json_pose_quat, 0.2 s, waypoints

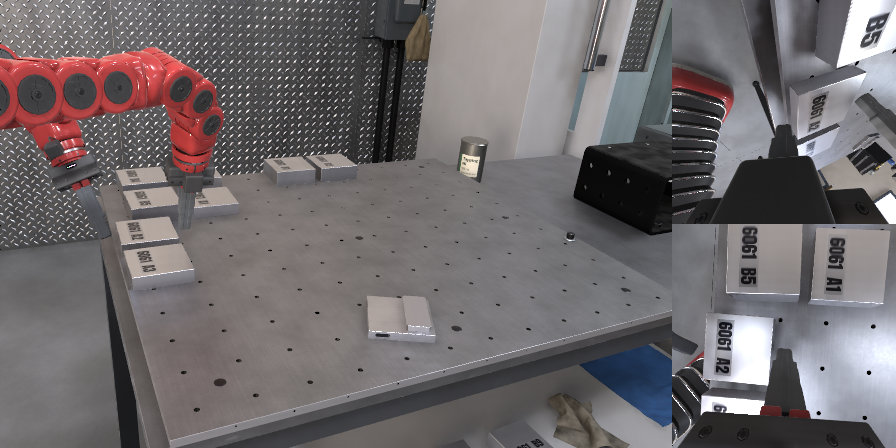R 732 -141 35, 14 22 -96, 70 -72 -6, 0. L 631 -36 32, -16 -56 -81, 66 -67 34, 0. Camera -163 -741 525, 87 28 -41, 34 -94 7
{"right": {"position": [0.732, -0.141, 0.035], "rotation": [0.079, -0.920, -0.369, -0.108], "gripper": 0.000}, "left": {"position": [0.631, -0.036, 0.032], "rotation": [0.251, 0.898, 0.316, -0.177], "gripper": 0.000}}

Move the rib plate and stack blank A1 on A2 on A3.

{"right": {"position": [0.722, -0.132, 0.024], "rotation": [0.079, -0.920, -0.369, -0.107], "gripper": 0.001}, "left": {"position": [0.639, -0.044, 0.021], "rotation": [0.251, 0.898, 0.316, -0.175]}}
